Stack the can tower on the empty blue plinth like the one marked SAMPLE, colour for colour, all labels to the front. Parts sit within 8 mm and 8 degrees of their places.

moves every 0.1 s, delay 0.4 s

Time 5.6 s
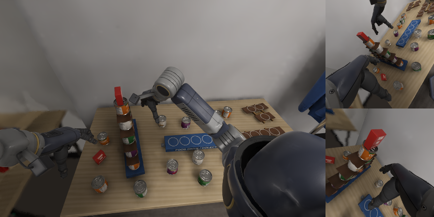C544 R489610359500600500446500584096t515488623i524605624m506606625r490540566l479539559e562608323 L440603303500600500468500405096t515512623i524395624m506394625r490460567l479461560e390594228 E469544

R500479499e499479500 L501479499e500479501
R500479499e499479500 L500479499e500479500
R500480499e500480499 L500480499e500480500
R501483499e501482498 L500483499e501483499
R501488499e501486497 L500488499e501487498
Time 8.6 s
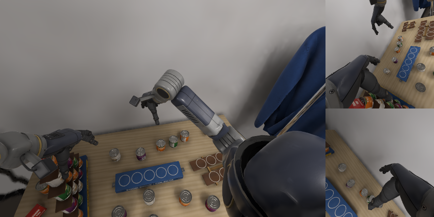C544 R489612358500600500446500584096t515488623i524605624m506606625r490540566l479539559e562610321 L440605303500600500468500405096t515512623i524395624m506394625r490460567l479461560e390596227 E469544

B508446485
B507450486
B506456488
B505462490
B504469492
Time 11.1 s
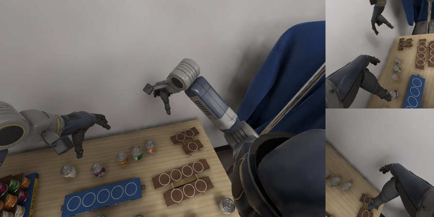C551 R515610361500600500464500593096t515488623i524605624m506606625r490540566l479539559e580607310 L456602315500600500450500414096t515512623i524395624m506394625r490460567l479461560e392594252 E480551

hold
hold
hold
hold
hold
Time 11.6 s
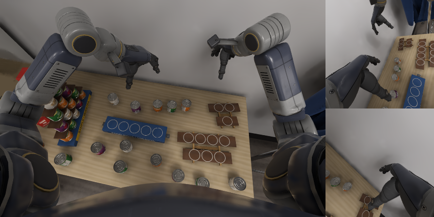C563 R558606353500600500497500600096t515488623i524605624m506606625r490540566l479539559e602603284 L487599330500600500424500435096t515512623i524395624m506394625r490460567l479461560e406590291 E500563

R498509499500499500500t500502501i500497501m500498500 L497507495500501500500t500498501i500503501m500502500
R495519500500497500500t500510501i500487501m500490500 L493516492500503500500t500490501i500513501m500510500
R492530500501492500500t500511501i500485501m500488500 L489525488500507500500t500489501i500515501m500512500
R490537501501487500500t500513501i500488500m500488500 L487530485500512500500t500487501i500512500m500512500
R489541501500483500500t500504501i500501500m500499500e494516478 L488531484500515499500t500496501i500499500m500502500r500500499
R490542501500481500500t500515501i500495501m500493500r500500498l500500499e495513480 L488530485500517500500t500485501i499505501m500507500r500500498l500499498
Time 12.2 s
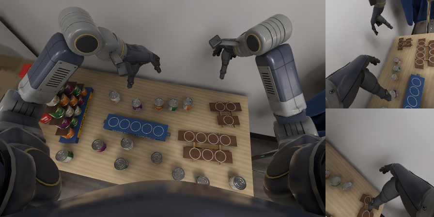C564 R557610353500600499495501600096t515491624i524601626m506603625r490540566l479539559e601606281 L486602329500600500422500437096t515509624i524399626m506397625r490460567l479461560e405593288 E500563

R491543502500481500500t500502500i500501500m500499500r499500500l500500501e494512482 L488530486500519500500t500498500i499500500m500501500r500500499l500499500
R490543502500481500500t500512500i500493500m500492500r500500499l500500499e494510486 L489530487500519500500t500488500i500508500m500507500r500500499l500500499
R489542501501481500500t501522497i499488499m500488498r500500497l500500497e495507490 L489530487500518500500t501478497i500512499m500512498r500500497l500500498
R490541501501481500500t500498500i500502500m500499500r500500501l501500500 L488529486500519500500t500502500i500498500m500501500r500500501l500500501
R490541501500481500500t500491499i500504499m500502500l500500501 L487529486501519500500t500509499i500496499m500498500e497504483
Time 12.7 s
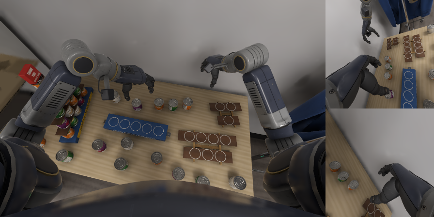C564 R552633355500600500465501594067t515508625i524589626m506591625r490540565l479539559e598615270 L480619321500600500408500462066t515492625i523411626m506410625r490460565l479461559e403605271 E500563

R490542502500481500500r500500502 L488529486501518500500r500500502l500500502
R490542502501481500500r500500501l500500501 L488529486500518500500
R490542501501481500500 L488530486500519500500i500499500
R490542501500482500500 L488530486500519501500
R490539502500485500500 L488529486500519501500
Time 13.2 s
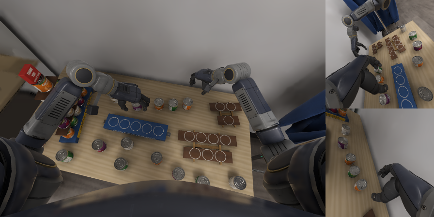C564 R546656356501600499434501575065t515507625i523588625m506588625r490540566l478539559e596617268 L474635314501600500400501496065t515493625i523412625m506412625r490460566l478461560e402609260 E500563

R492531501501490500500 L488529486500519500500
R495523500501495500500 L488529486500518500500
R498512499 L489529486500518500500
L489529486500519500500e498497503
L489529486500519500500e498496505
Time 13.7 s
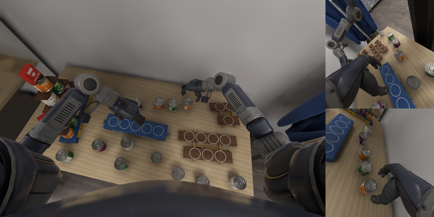C564 R541678357500600500415501553067t515506624i523589625m506588625r490540566l479539560e592617274 L467652307500600500405500531068t515494624i523411625m506412625r490460566l478461560e402610255 E500563

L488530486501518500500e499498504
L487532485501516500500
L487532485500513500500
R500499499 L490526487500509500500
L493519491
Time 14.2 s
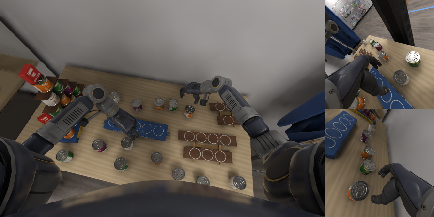C564 R540681357500600500414500552067t515506624i523589625m506588625r490540566l479539560e590617275 L461669299501600500421500562068t515494624i523411625m506412625r490460566l478461560e401609256 E500563

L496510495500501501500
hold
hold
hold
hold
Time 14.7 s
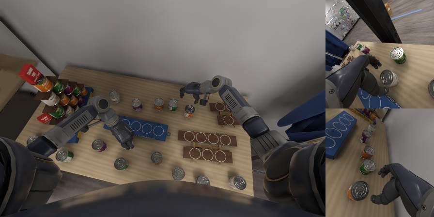C564 R540681357500600500414500552067t515506624i523589625m506588625r490540566l479539560e591617275 L456681294500600500431500572068t515494624i523411625m506412625r490460566l478461560e402610254 E500563

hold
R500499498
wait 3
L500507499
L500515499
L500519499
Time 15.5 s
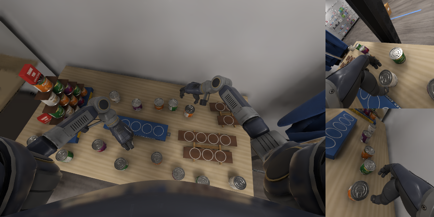C564 R540681357501600500414500552067t515506624i523589625m506588625r490540566l479539560e591617275 L456681294500600500431500572068t515494624i523411625m506412625r490460566l478461560e402610254 E500563

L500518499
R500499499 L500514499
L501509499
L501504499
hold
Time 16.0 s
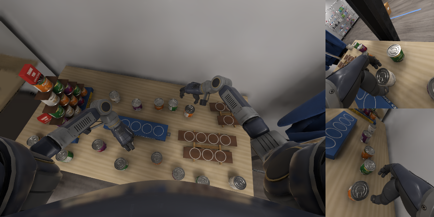C564 R540681357500600500414500552067t515506624i523589625m506588625r490540566l479539560e591617275 L456688294500600500431500572068t515494624i523411625m506412625r490460566l478461560e404612255 E500563

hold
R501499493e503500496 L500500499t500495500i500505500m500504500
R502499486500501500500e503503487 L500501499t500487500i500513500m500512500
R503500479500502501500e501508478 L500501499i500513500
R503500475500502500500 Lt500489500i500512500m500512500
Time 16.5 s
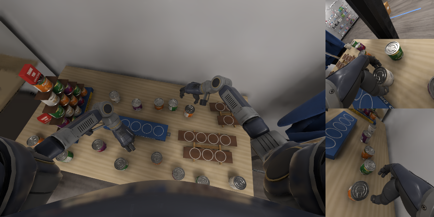C564 R540681357500600500414500552067t515506624i523589625m506588625r490540566l479539560e591617275 L456691294500600500431500572068t515494624i523411625m506412625r490460566l478461560e405613255 E500563

R503500477500502500500 Lt500494500i500501500m500502500
R502499483 L499499500t501480497i499506499m500507498r500500498l501500498
R501500491 L500492501500499500500t502466492i499512498m500512496r500500497
L501484501500498500500t503465491i498516497m500515495l501500497
L502483503500493500500t503465491i498519497m500519495r500500497
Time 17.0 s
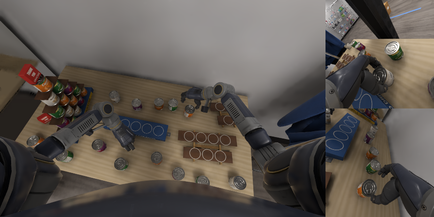C564 R542681347500600501416500554067t515506624i523589625m506588625r490540566l479539560e591621263 L456691294500600500431500572052t515488625i524422626m506421626r490460566l478461560e405613255 E500563

L502486504500487500500r500500497l501500498
L503490504500484499500r500500497l501500498
L503492504500482499500t503465490r500500497l500500498e499501485
L502493504500481500500
R500499499 L501494504500481500500r500499497l500500498
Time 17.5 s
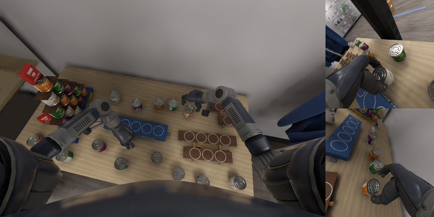C564 R542681344500600500416500554067t515506624i523589625m506588625r490540566l479539560e590622260 L457685295500600500423500564050t516485624i524421625m506420625r490460562l479461556e404612252 E500563

L502494504500481500500
L502494504500481500500t502465490l500499498
L502494504500482500500
L502494503500482500500r499499499l500499499
L502494504501481500500
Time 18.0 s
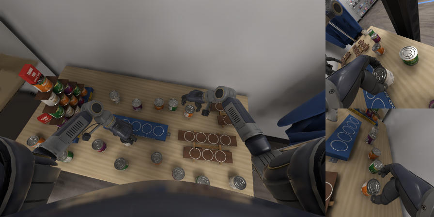C564 R542681345500600500416500554067t515506624i523589625m506588625r490540566l479539560e590622260 L458682298500600500406501533050t516485624i524421626m506420625r490460558l479460553e405613243 E500563

L502494504501481500500e498497486
L502494504500481500500r500499499l500499499e489490493
L502494504500481500500e485486497
L502495505500481500500e484485498
L502495504500482500500e484485499
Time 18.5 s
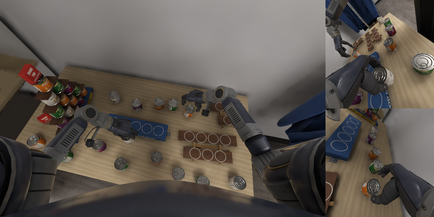C564 R542681345500600500416500554067t515506624i523589625m506588625r490540566l479539560e590622260 L459679301501600500400501498050t516485624i524421626m506420625r490459557l478459552e406614234 E500563

L502494504500482500500e485485500
L502494504500481500500e487485501
L502495505501481500500e489487501
L502495505501481500500e493491501
L502494504500481500500e497495498
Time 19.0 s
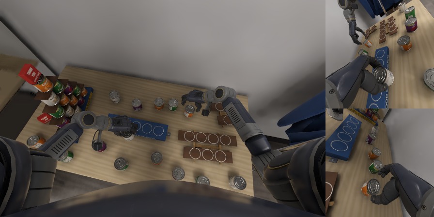C564 R542681345500600500416500554067t515506624i523589625m506588625r490540566l479539560e590622260 L460676304500600500407500464050t516485624i524421626m506420625r490458556l478458551e398606232 E500563

L503494504500481500500e502501495
L503495504500481500500e506506492
L503494504500481500500e510509490
L502494504500481500500e513511489
L502495505500481500500e514512491
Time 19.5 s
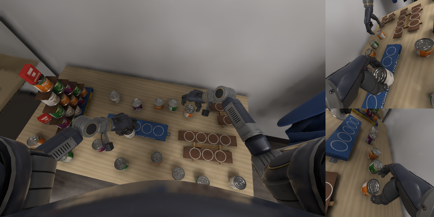C564 R542681345500600500416500554067t515506624i523589625m506588625r490540566l479539560e590622260 L460674307500600500426500433050t516485624i524421626m506420625r490458556l478458551e395602231 E500563

L502495505500481500500e514512493
L502496505500481500500e514512495
L502495505500481500500e514512498
L503495505500481500500e513512501
L503496505500481500500e512511504
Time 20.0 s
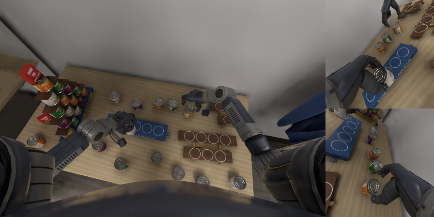C564 R542681345500600500416500554067t515506624i523589625m506588625r490540566l479539560e590622260 L462672310500600500454500411050t516485624i524421626m506420625r490458556l478458551e402608226 E500563

L503497505500481500500e511511508
L502497506500481500500e509510512
L502498506500481500500e509510515
L502499506500481500500e509510517
L503500506500481500500e510510518
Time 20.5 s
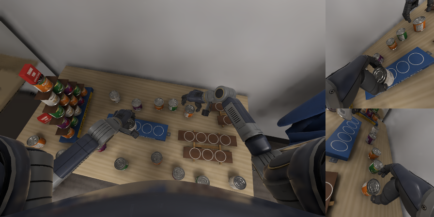C564 R542681345500600500416500554067t515506624i523589625m506588625r490540566l479539560e590622260 L463670313501600500488500401050t516485624i524421626m506420625r490458556l478458551e408614227 E500563

L503501505500481501500e511509518
L502503504500481501500e512509518
L502504503500482500500e512509517
L502505503500482500500e513509516
L501507502500481500500e515508515
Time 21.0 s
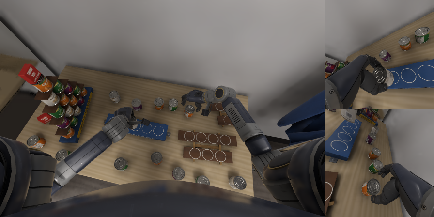C564 R542681345500600500416500554067t515506624i523589625m506588625r490540566l479539560e590622260 L464670317500600500524500403050t516485624i524421626m506420625r490458556l478458551e413619236 E500563

L501509501500482500500e518509509
L500510501500486500500
L500510501500490500500
L500507499
hold
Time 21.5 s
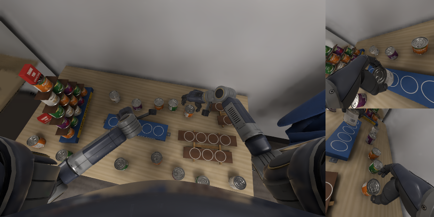C564 R542681345500600500416500554067t515506624i523589625m506588625r490540566l479539560e590622260 L465674319500600500556500417050t516485624i524421626m506420625r490458556l478458551e420624243 E500563

L500499499501500500500
hold
L500499499500500500500
R500501499 L500500499
R501508499 L500504499
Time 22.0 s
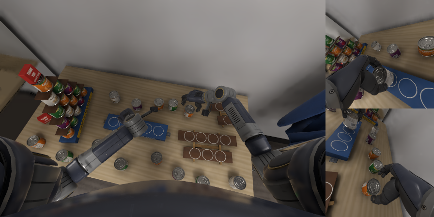C564 R542681345500600500416500554067t515506624i523589625m506588625r490540566l479539560e590622260 L465677319500600500563500423050t516485624i524421626m506420625r490458556l478458551e424625243 E500563

R500515499 L500508499
R500518499 L500510499
R500517499 L500509499
R500514499 L500507499
R500509499 L500505499
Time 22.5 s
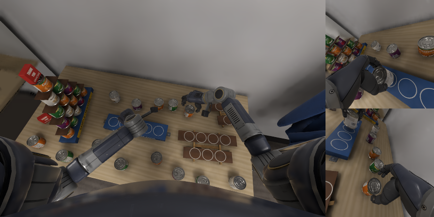C564 R542684345500600500416500554067t515506624i523589625m506588625r490540566l479539560e589622260 L465679319500600500563500423050t516485624i524421626m506420625r490458556l478458551e424625243 E500563

R499504499
hold
hold
L500499499
Rt500506500i500494500m500496500 L500500499t502473494i498515497m500514496r500499500
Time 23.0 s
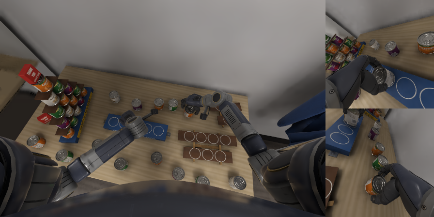C564 R542691345500600500416500554067t515506624i523589625m506588625r490540566l479539560e588623261 L465683319500600500563500423050t516485624i524421626m506420625r490458556l478458551e424625244 E500563

R500500499t500513500i500486500m500488500 L500503499t500491499i499505499m500505499
R500501499t500513500m500488500 L500505499t500501500i500499500m500499500r500501500
Rt500511500i500488500m500488500 Lt500502500i500498500m500498500r500501500
Rt500505500i500498500m500499500 Lt500502500i500496500m500496500
Rt501520497i499493499m500493498r500501498l500501498 Lt500503500i500496500m500496500
R501499499t502533493i498487498m500488496r500500497l501500497 L499499499t500510500i500491500m500491500r500500503l500502504
R500492499t503536491i498484497m500485495l501500497 L499490499t500507500i500494500m500495500r500501503l500501503
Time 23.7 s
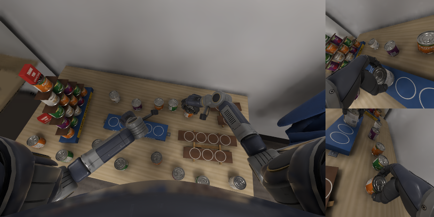C564 R542691345500600500416500554052t515512624i524579625m506580626r490540566l479539560e587623261 L465684319500600500563500423053t515487624i524420625m506419625r490458556l478458551e425625244 E500563

R498483498500501500500t503536491i498481497m500482495r500500497l501501497 L498480499i500497500m501497500r500501507l501502506
R493476495500506500500r500500497l501500497e500501491 L494469498500504500500t499500500
R489475491500511500500l500500498 L488462496500509500500l500500503
R486479489500515500500t503536490r500500497l500500498 L477461493500514500500t500499500r500500502l500500502e461479496
R483485488500517500500 L467464491500517500500r500500502l500500502
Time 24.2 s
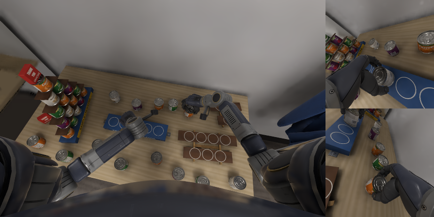C564 R542689344500600500416500554050t515515624i524579625m506580625r490540563l479539557e588623260 L465682319500600500563500423070t515496625i524411625m506411625r490459559l478460554e424625244 E500563

R482489488500518500500r500501497l500501498 L459470489500519500500r500500502
R483490488500519499500e464509475 L455477487500520500500
R483491488500518499500e483503482 L454484486500519500500r500500501
R483492488500518500500r500501498l500501499e505498491 L454488486500518500500
R484495487500518500500e515496497 L455491487500517500500
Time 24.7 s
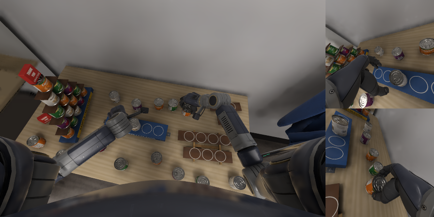C564 R535679340500600500432500573049t515514625i524578626m506579625r490540559l479540553e576629247 L453662316500600500544500410069t515495624i524412625m507411625r490460565l478461559e401610239 E500563

R483496486500518500500e514497502 L457493488500516500500
R482496487500518501500r499501499l500501499e509499505 L464495490500511500500
R481496487499519501500e502500507 L474496493500505500500
R482496486499519500500e495501507 L486497496
R482496486500519500500e489503505
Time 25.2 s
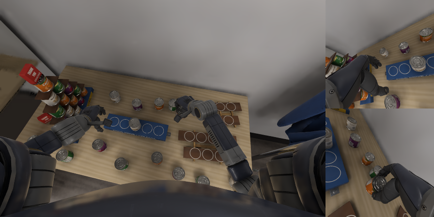C564 R526675333501600500461500592049t515514625i524579626m506579625r490541556l478541552e577628243 L428655309500600500511500401068t515495624i524412625m507411625r490460566l478461559e382573226 E500563

R482496487501519500500e483504503
R482497487500519500500
R482497487500518500500
R482497487500518500500
R482498486500519500500
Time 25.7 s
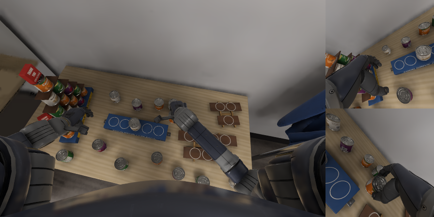C564 R516673326500600500495500600049t515514625i524579626m506579625r490542556l478542551e574629245 L419654306500600500503500400068t515495624i524412625m507411625r490460566l478461559e381563224 E500563

R482499486500519500500
R482501486500517500500
R481504486500516500500
R485508488500512500500
R489512491500507500500
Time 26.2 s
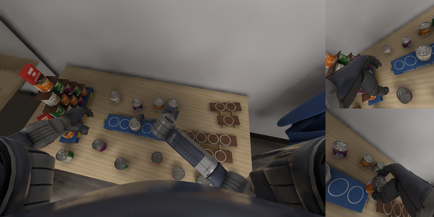C564 R506673319500600500531500595049t515514625i524579626m506579625r490542556l478542551e556631242 L419654306500600500503500400068t515495624i524412625m507411625r490460566l478461559e381563224 E500563

R495509495
hold
hold
hold
hold
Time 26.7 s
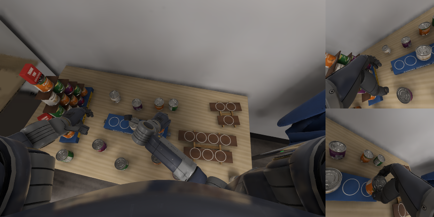C564 R498677313501600500551500586049t515514625i524579626m506579625r490542556l478542551e545629239 L419654306500600500503500400068t515495624i524412625m507411625r490460566l478461559e381563224 E500563

R501499500 L501500499
R502499500 L502500499
hold
hold
hold
R501504499
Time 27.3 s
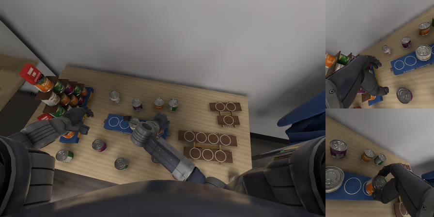C564 R498677313501600500550500586049t515514625i524579626m506579625r490542556l478542551e545629239 L419654306500600500503500400068t515495624i524412625m507411625r490460566l478461559e381564224 E500563

R501509499
R501510499
R501510499500500501500
R501507499
R501505499
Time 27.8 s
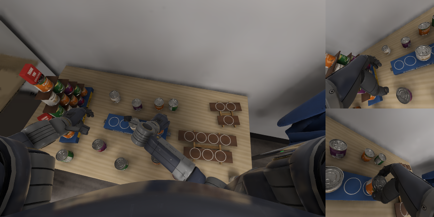C564 R498679313500600500551500586049t515514625i524579626m506579625r490542556l478542551e545629239 L420654306500600500503500400068t515495624i524412625m507411625r490460566l478461559e381564224 E500563

hold
hold
hold
R501502499t501519497i499490499m500491498
R501505499t501500500i500499500m500499500
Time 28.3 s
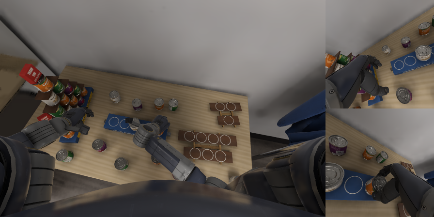C564 R498683313500600500551500586049t515514625i524579626m506579625r490542556l478542551e546629239 L419654306500600500503500400068t515495624i524412625m507411625r490460566l478461559e381564224 E500563

R501504499t500498500i500501500m500501500
R501503499t500498500i500503500m500503500
Rt500497500i500504500m500504500
R501499499t500492500i500508500m500508500r500499502l500499501
R501491499t500492500i500508500r500498506l501498505
R501482499t500495500i500505500m500504500r500499505l500499503 L501499498
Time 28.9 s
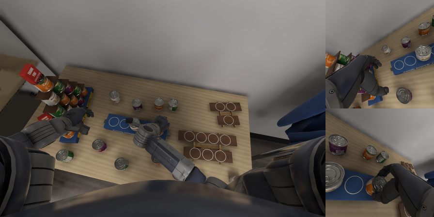C564 R498684314500600500551500586054t516512625i524580626m506581625r490542556l478542551e545629239 L419654306500600500503500400068t515495624i524412625m507411625r490460566l478461559e381564224 E500563

R502471496500501500500t500499500l501498505
R503462491500503500500r500500502l500500503
R506461480500506500500t500501500r500500502e500499493
R510466469500508499500r500500502l500500502
R513479459500509499500r500500502
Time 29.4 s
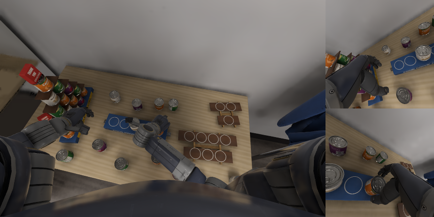C564 R498679313500600500551500586070t515504625i524589626m506588625r490541561l478541554e546629239 L419654306500600500503500400068t515495624i524412625m507411625r490460566l478461559e381564224 E500563

R514491456500508500500r500500502
R511498468500506500500r500500502l501500501e521502505 L503500500
R506502483r500500502 L503500501
R504503490499502499500 L503500501
R503502492499502500500l500499501 L503500501
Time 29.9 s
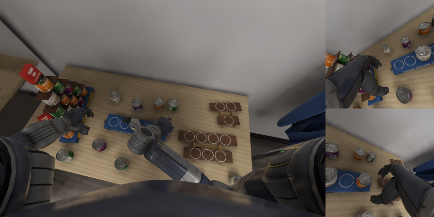C564 R503663299500600501561500579069t515505625i524589626m506588625r490541564l478540558e555630239 L420654306500600500503500400068t515495624i524412625m507411625r490460566l478461559e382564224 E500563

R503502492499502500500 L504500501
R504501492 L504500501
R504501491500501500500 L504500501
R503501491500501500500 L503500501
R503501491500502500500 L503500501
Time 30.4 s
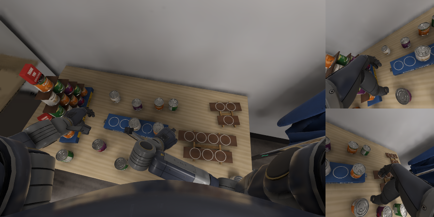C564 R505664290500600500565500576069t515505625i524589626m506588625r490540566l479539560e559631241 L421655307500600500503500400068t515495624i524412625m507411625r490460566l478461559e381566225 E500563

R503501492 L503501500
R503501492500501500500e503500499 L504501500
R503501491500501500500e502500493 L504500500
R505502486500502501500e500498477 L508501503
R509505480500504500500e500495461 L515504508500501500500
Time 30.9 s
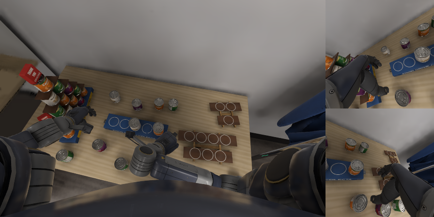C564 R507664286500600500568500574069t515505625i524589626m506588625r490540566l478539560e562631244 L422655308500600500503500400068t515495624i524412625m507411625r490460566l478461559e381567226 E500563

R512507475500505499500e501492456 L519506510
R512507474500505500500e501489456 L520506511
R516510470500506500500e503482447 L528508516501501500500
R523514464500508500500e504473438 L538511522
R526520465500508500500e509473449 L543513524500501500500
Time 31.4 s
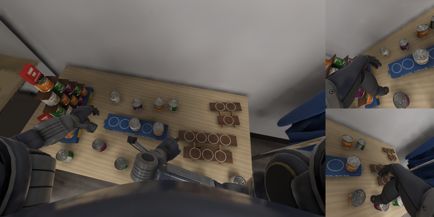C564 R510666279500600500571500570069t515505625i524589626m506588625r490540566l478539560e562629230 L427657311500600500502500400068t515495624i524412625m507411625r490460566l478461559e381573230 E500563

R525524472500506500500 L544514525500501500500
R518523482500504500500 L544514526500501500500
R509520491 L544514526500502500500
R503513497500501499500 L543514525
L542514525501501500500e532525533
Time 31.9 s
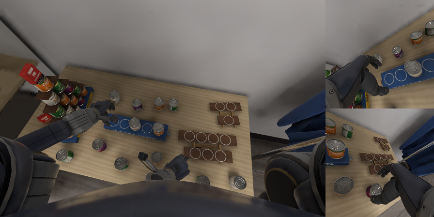C564 R521674262500600500579501561069t515505625i524589626m506588625r490540566l478539560e567617205 L444663322500600500501500400068t515495624i524412625m507411625r490460566l478461559e388593248 E500563

L542513525501501500500e534520533
L543513525501501500500e536517531
L544513525501502500500e537514530
L543513525e538509531
L541513524e537504530
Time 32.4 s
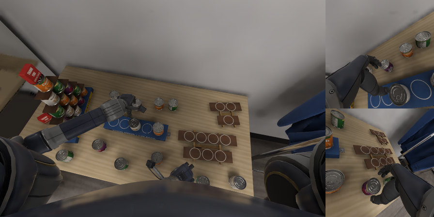C564 R524681259500600500581500559069t515505625i524589626m506588625r490540566l478539560e568616203 L467671337500600499498499400068t515495624i524412625m507411625r490460566l478461559e404608268 E500563

L537511522e535500528
L529508518501501499500
L521505513
L511502507
hold
